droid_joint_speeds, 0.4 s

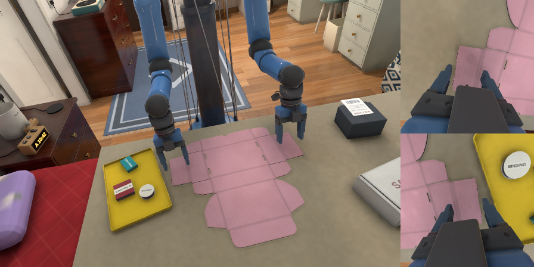R joints 1 20 82 4 -87 -3, 618 -208 56, 28 7 -96, 6 -100 -5, 70. L joints 1 16 88 2 -88 3, 595 214 56, 28 -4 -96, 6 -100 6, 70. Torso joints 617. Base. Camera 1227 -103 716, -75 0 -66, 12 98 -14

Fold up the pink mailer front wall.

[-0.01, 0.02, -0.22, 0.00, 0.20, 0.00, 0.26, -0.04, -0.02, -0.18, 0.00, 0.22, 0.03, 0.26, 0.000, 0.000, 0.000, 0.000]
